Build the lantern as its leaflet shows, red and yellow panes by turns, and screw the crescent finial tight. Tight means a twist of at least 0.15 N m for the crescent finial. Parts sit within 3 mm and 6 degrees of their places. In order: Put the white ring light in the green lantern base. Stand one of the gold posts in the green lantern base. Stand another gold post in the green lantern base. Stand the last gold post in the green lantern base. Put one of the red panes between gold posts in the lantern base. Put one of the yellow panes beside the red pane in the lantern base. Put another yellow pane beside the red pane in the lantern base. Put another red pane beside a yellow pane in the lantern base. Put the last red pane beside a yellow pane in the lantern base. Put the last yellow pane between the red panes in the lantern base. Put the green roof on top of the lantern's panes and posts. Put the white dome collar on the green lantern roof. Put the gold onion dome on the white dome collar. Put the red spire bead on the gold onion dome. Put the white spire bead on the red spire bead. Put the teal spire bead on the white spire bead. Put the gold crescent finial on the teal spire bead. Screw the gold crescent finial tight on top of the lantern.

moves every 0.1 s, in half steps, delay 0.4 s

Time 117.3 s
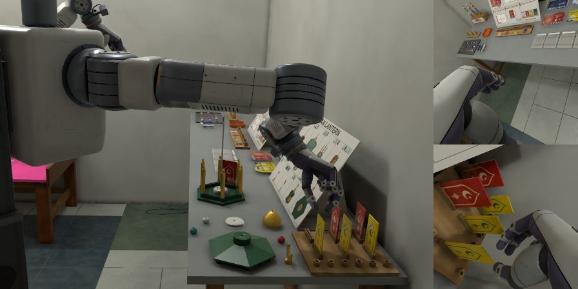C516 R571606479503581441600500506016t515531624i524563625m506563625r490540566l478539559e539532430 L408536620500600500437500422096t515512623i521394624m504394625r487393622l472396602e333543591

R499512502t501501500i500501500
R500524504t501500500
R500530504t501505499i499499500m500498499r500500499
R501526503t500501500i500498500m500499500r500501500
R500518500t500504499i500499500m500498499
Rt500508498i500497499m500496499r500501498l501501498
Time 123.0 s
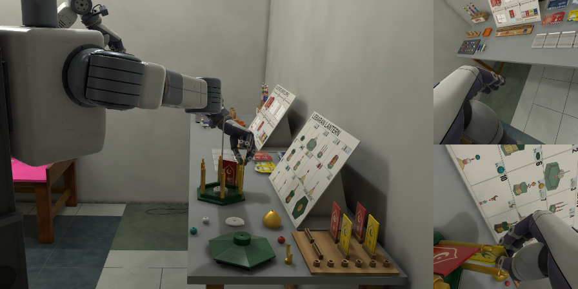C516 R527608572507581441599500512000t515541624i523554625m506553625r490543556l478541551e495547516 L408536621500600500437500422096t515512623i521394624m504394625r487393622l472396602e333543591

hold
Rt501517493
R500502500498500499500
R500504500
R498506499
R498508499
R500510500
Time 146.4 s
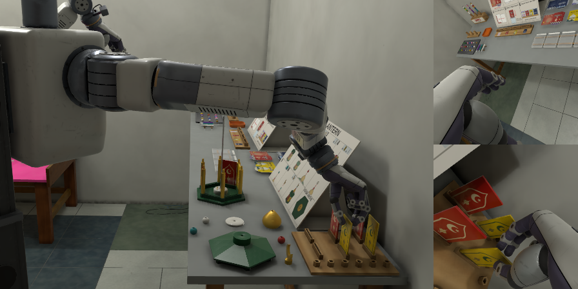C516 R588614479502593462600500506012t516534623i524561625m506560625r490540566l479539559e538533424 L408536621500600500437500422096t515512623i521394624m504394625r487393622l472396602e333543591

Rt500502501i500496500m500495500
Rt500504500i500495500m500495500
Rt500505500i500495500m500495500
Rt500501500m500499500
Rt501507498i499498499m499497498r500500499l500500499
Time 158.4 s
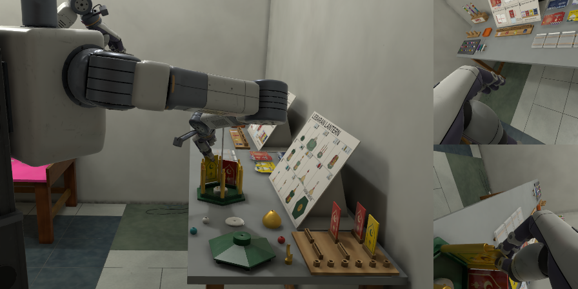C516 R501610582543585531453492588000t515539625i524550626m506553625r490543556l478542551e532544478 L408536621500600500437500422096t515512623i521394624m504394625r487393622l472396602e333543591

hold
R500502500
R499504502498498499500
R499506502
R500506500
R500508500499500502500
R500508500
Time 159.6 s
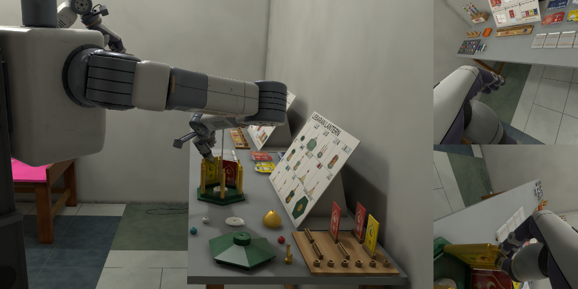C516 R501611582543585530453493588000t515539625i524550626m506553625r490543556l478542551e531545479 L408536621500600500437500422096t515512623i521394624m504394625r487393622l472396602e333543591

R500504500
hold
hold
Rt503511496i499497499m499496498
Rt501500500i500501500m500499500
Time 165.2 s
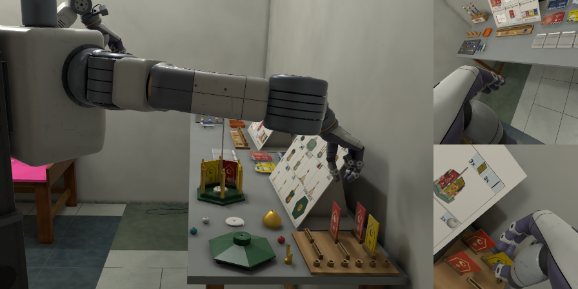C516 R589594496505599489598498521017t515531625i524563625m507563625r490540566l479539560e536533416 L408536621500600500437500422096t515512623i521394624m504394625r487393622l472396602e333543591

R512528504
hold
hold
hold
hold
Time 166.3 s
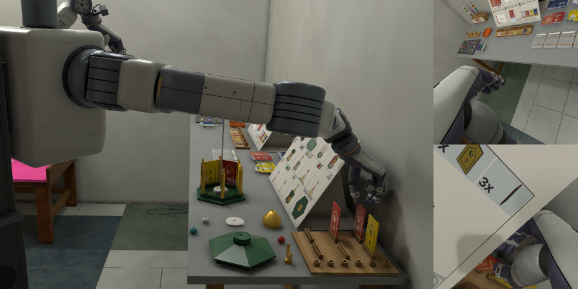C516 R603609499500599489600500506017t515531625i524563625m507563625r490540566l479539560e539539431 L408536621500600500437500422096t515512623i521394624m504394625r487393622l472396602e333543591

hold
Rt500506500i500495500m500495500
hold
Rt500506500i500495500m500495500
Rt500506500i500494500m500495500
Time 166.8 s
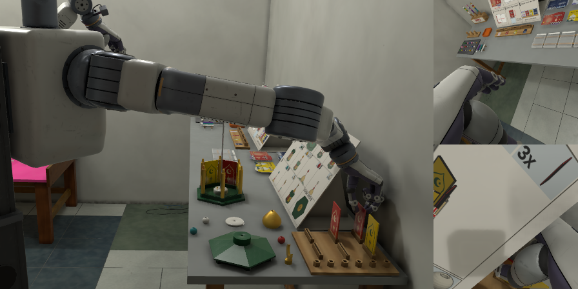C516 R603615500500599489600500506014t515532625i524562625m506562625r490540566l479539560e539541433 L408536621500600500437500422096t515512623i521394624m504394625r487393622l472396602e333543591

Rt500505500i500495500m500495500
Rt500505500i500494500m500495500
Rt501508497i499497498m499498498l500500499
Rt502515494i498495497m499496497r500500497l500500497
Rt502520491i498493496m499493495l501500497
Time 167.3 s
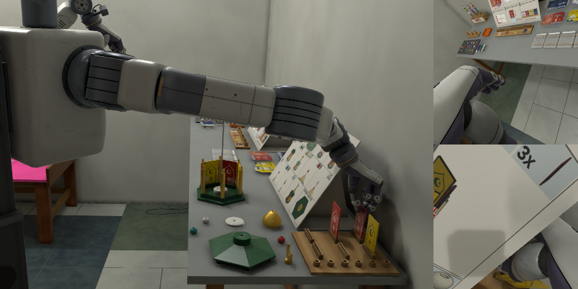C516 R603614500501599489600500506001t515539625i524555626m507555626r490540566l479539560e539541433 L408536621500600500437500422096t515512623i521394624m504394625r487393622l472396602e333543591

Rt502518493r500500497
Ri498490496m499491495r500500497l501501498
Rm499491496l501501498
Rr500500497l500500498
Rr500500497l500500498
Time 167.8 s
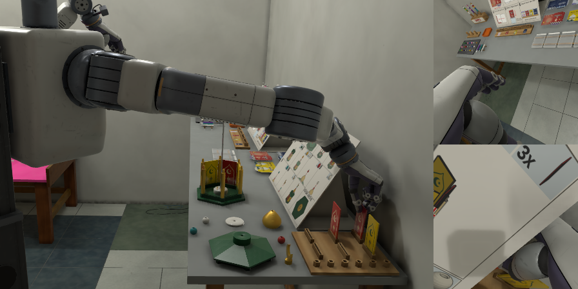C516 R603615499501599489600500506000t515542624i524554626m506555625r490540563l479539557e539541433 L408536621500600500437500422096t515512623i521394624m504394625r487393622l472396602e333543591

R500490500
R500472500i498491497m500492496r500501497l500501498
R498448499501494498500
R495424497500480500500
R492408494500470500500r500501499l500501499e495462454
R489396492500462500500
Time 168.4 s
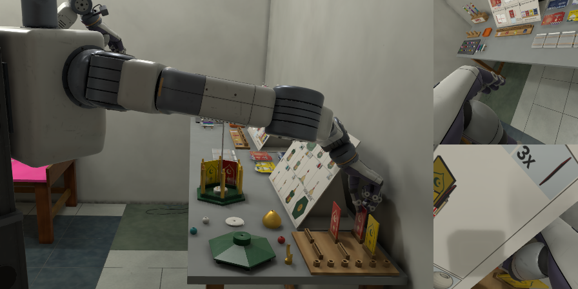C516 R603614499501599489600500506000t515541624i524554625m506554625r490540559l479540554e539541433 L408536621500600500437500422096t515512623i521394624m504394625r487393622l472396602e333543591

R487394491500460500500
R488392493500458500500r499501499
R488394493501460503500
R487398495501460503500
R483412498500462500500
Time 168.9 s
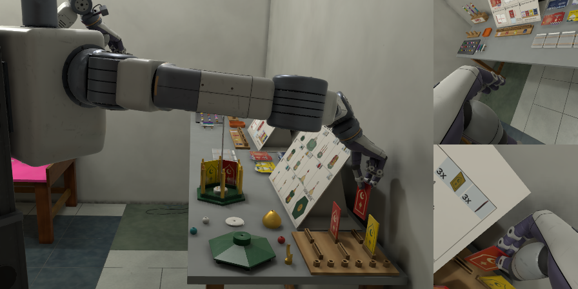C516 R602595499503599489597499524000t515541624i524554626m506554625r490542557l478541552e538534424 L408536621500600500437500422096t515512623i521394624m504394625r487393622l472396602e333543591

R478434504500464500500
R465462515500466500500
R455484526499466502500
R442506537499464502500
R427522547499462502500e498498499
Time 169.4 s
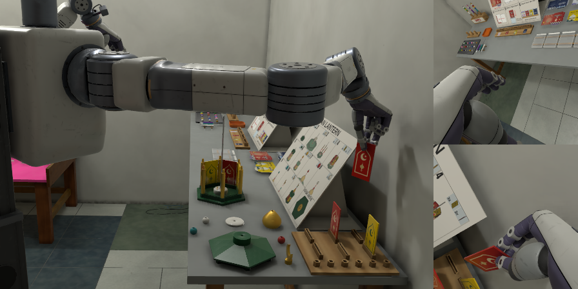C516 R599571497506599491584500554000t515541624i524554626m506554625r490542556l478542551e535529415 L408536621500600500437500422096t515512623i521394624m504394625r487393622l472396602e333543591

R420532552500460500500
R417534553502460501500
R417536553502460501500
R416534555502458501500
R419534554499458502500
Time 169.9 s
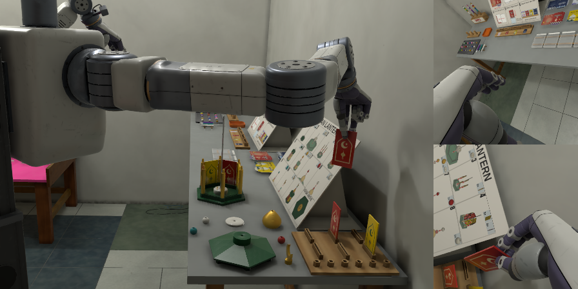C516 R587565503508599493563500577000t515541624i524554626m506554625r489542556l478542551e535528413 L408536621500600500437500422096t515512623i521394624m504394625r487393622l472396602e333543591

R419534554499460502500
R419534554500460500500e513504532
R416534555502460501500e511502535
R419534554502460501500
R419534554501460503500
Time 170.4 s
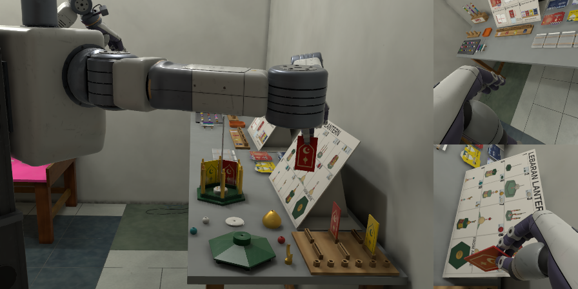C516 R566573517511599497532500595000t515541624i524554626m506554625r489542556l478542551e536530416 L408536621500600500437500422096t515512623i521394624m504394625r487393622l472396602e333543591

R423538554499460502500
R428542554500458500500
R435550554500458500500
R441554555502460501500
R447560556502460501500e501526571
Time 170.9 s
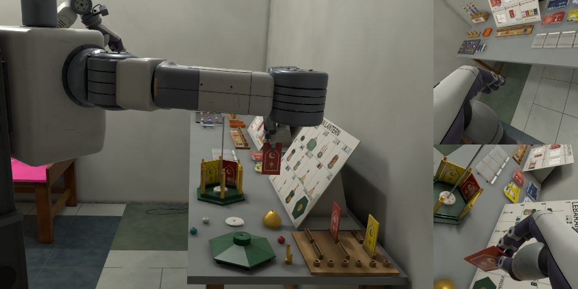C516 R545582531511599501496500600000t515541624i524554626m506554625r489542556l478542551e539532426 L408536621500600500437500422096t515512623i521394624m504394625r487393622l472396602e333543591

R453562554500462500500
R462560545500468500500
R472556531500480500500
R488540514502492501500
R495520504
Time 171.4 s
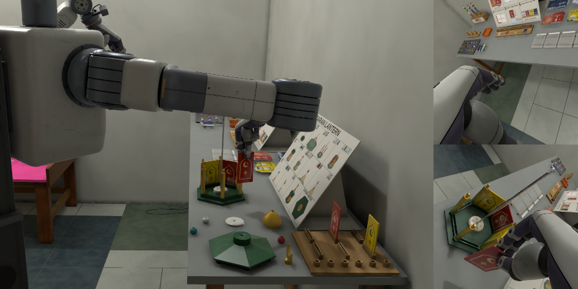C516 R526596547509599504458500591000t515541624i524554626m506554625r489542556l478542551e540538443 L408536621500600500437500422096t515512623i521394624m504394625r487393622l472396602e333543591

hold
Ri497491496l500500499
R500500500
hold
R496500507504502502500
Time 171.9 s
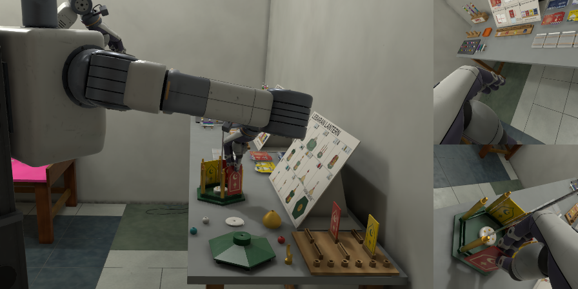C516 R521608554508600506444500583000t515541624i524554626m506554625r489542556l478542551e539545453 L408536621500600500437500422096t515512623i521394624m504394625r487393622l472396602e333543591

R492502514509504505500
R491506516
R494512508
R495508504
hold
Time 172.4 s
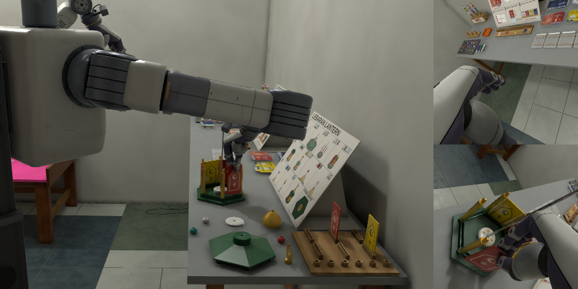C516 R520608554508599507444499583000t514541624i523554625m506554625r489542556l478542551e539545453 L408536621500600500437500422096t515512623i521394624m504394625r487393622l472396602e333543591

hold
hold
R501502498501500498500
R500504500503498499500
R500508500503498499500
R500506500501498498500
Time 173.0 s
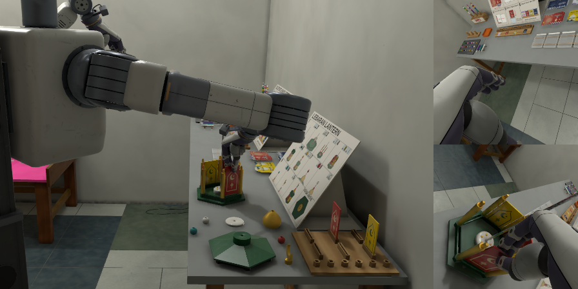C516 R519610557506599510445495584000t514541624i523554625m506554625r489543556l478542551e538547454 L408536621500600500437500422096t515512623i521394624m504394625r487393622l472396602e333543591

R500508500
R500508500
R500510500
R501512498
R502500501
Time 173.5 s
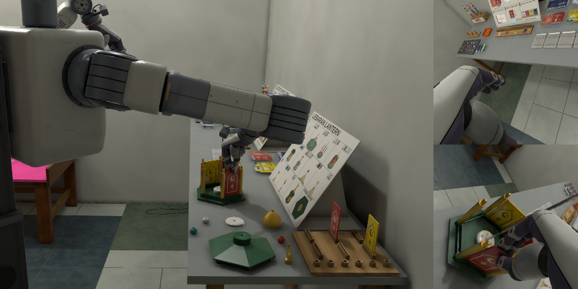C516 R519611557507599511444495583000t514541624i523554625m506554625r489543556l478542551e538547453 L408536621500600500437500422096t515512623i521394624m504394625r487393622l472396602e333543591

hold
hold
hold
hold
R501502498
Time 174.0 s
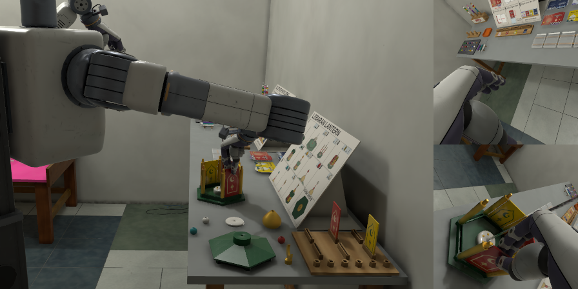C516 R518611557507599511444495583000t514541624i523554625m506554625r489543556l478542551e538548454 L408536620500600500437500422096t515512623i521394624m504394625r487393622l472396602e333543591

R501500498
R501494498
R501490498499500502500
hold
R500498500499500502500
R500500500
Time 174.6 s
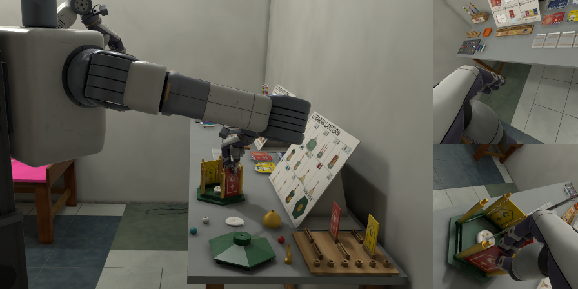C516 R519611557507599511444495583000t514541624i523554625m506554625r489543556l478542551e538548453 L408536621500600500437500422096t515512623i521394624m504394625r487393622l472396602e333543591

hold
hold
R500502500
R497504501
R497506501
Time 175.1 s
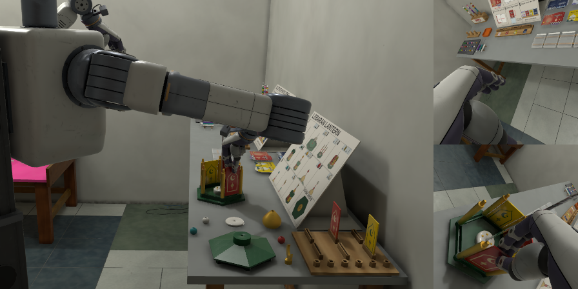C516 R519610556506599510444495583000t514541624i523554625m506554625r489543556l478542551e538547453 L408536621500600500437500422096t515512623i521394624m504394625r487393622l472396602e333543591

R499506502
R500508500
R500508500
R500510500
R500510500
R500510500
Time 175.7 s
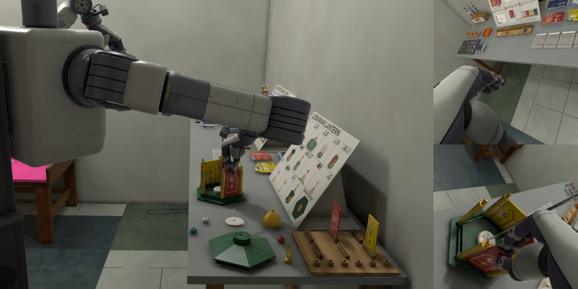C516 R519611557506599510444495583000t514541624i523554625m506554625r489543556l478542551e538548454 L408536621500600500437500422096t515512623i521394624m504394625r487393622l472396602e333543591

R500510500
R500508500
hold
hold
hold
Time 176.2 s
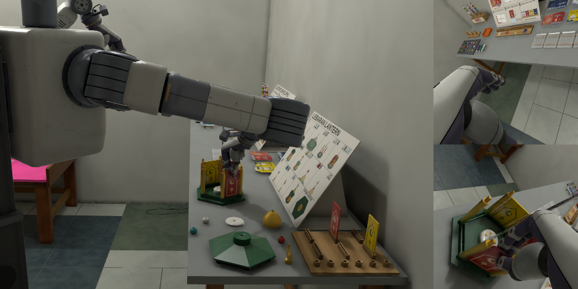C516 R519614557506599510444495583000t514541624i523554625m506554625r489543556l478542551e538549454 L408536621500600500437500422096t515512623i521394624m504394625r487393622l472396602e333543591

hold
R500502500
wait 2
Rt501509497i500496498m500496498
Rt501500500i500499500m500499500
Rt500498500i500502500m500502500
Rt500496500i500504500m500504500
Rt500493500i500508500m500507500r500499502l500499501
Ri500506500r501497503l501498505
R500500500i500503500m500503500r500498506l501499504
Rt501499500r500499504l501498504
Ri501499500l501499504
